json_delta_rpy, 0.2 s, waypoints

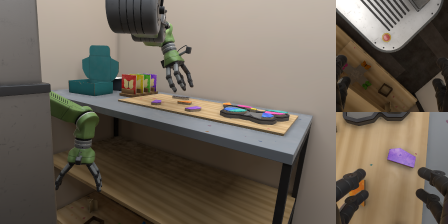R 523 -61 956, 3 -47 -88, -99 -13 4, 76, tips 18 -46 147, 18 46 147, -18 46 147, -18 -46 147. L 175 152 585, -14 0 -99, -70 71 10, 126, tips 18 74 147, 18 -74 147, -18 -74 147, -18 74 147. Base. Camera -280 -544 1058, 80 55 -22, 57 -82 5

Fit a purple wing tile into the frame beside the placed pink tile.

{"right": {"position": {"x": -9.5, "y": 55.9, "z": -9.8}, "rotation": {"roll": 1.6, "pitch": -1.1, "yaw": 4.0}, "index": {"index_x": 0.0, "index_y": 0.5, "index_z": 0.0}, "middle": {"middle_x": 0.0, "middle_y": 0.3, "middle_z": 0.0}, "ring": {"ring_x": 0.0, "ring_y": -0.5, "ring_z": 0.0}}, "left": {"position": {"x": 0.0, "y": -0.2, "z": 0.1}, "thumb": {"thumb_x": 0.0, "thumb_y": 0.1, "thumb_z": 0.0}, "index": {"index_x": 0.0, "index_y": -0.1, "index_z": 0.0}, "middle": {"middle_x": 0.0, "middle_y": -0.1, "middle_z": 0.0}, "ring": {"ring_x": 0.0, "ring_y": 0.1, "ring_z": 0.0}}, "base": {"forward": 0.0, "left": -0.1, "turn_left": 0.0}}
